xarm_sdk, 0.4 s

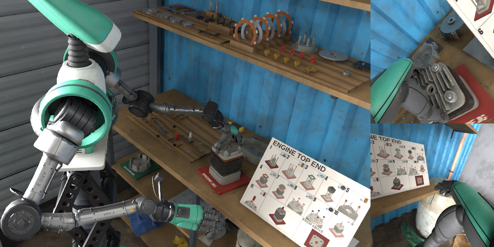R 384 -292 165, 51 29 -81, 84 -38 39, 96, tips 15 -21 118, 21 115 119, 4 116 120, -12 116 116, -28 111 97. L 558 103 165, -2 0 -100, -93 -36 2, 96, tips 15 9 124, 21 -107 123, 4 -105 125, -13 -105 122, -28 -102 104. Base. Camera 184 -1098 1038, 13 84 -52, 99 -12 5
right.set_servo_cartesian([383.8, -292.4, 165.3, 154.4, -25.6, 77.5])
right.set_gripper_position(850)
right.move_thumb(15.5, -20.7, 118.1)
right.move_index(21.4, 115.3, 118.7)
right.move_middle(3.7, 115.7, 120.1)
right.move_ring(-12.2, 115.6, 116.5)
right.move_little(-27.7, 111.4, 97.2)
left.set_servo_cartesian([558.4, 103.4, 165.1, 179.0, 0.3, -68.9])
left.set_gripper_position(850)
left.move_thumb(15.4, 8.7, 123.6)
left.move_index(21.1, -106.5, 123.4)
left.move_middle(4.0, -105.1, 124.9)
left.move_ring(-12.7, -104.5, 122.1)
left.move_little(-28.0, -101.6, 103.8)
base.move(0.0, 0.0, 0.0)

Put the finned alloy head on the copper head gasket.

right.set_servo_cartesian([383.1, -292.7, 165.5, 154.4, -25.6, 77.5])
right.set_gripper_position(846)
right.move_thumb(15.5, -20.9, 118.0)
right.move_index(21.4, 115.4, 118.7)
right.move_middle(3.8, 115.9, 119.6)
right.move_ring(-12.1, 115.4, 116.9)
right.move_little(-27.9, 113.3, 96.4)
left.set_servo_cartesian([558.2, 102.8, 157.6, 179.0, 0.4, -68.8])
left.set_gripper_position(751)
left.move_thumb(15.0, -25.9, 125.6)
left.move_index(20.0, -89.0, 127.5)
left.move_middle(4.9, -93.1, 125.9)
left.move_ring(-11.9, -96.4, 123.7)
left.move_little(-27.9, -101.9, 103.8)
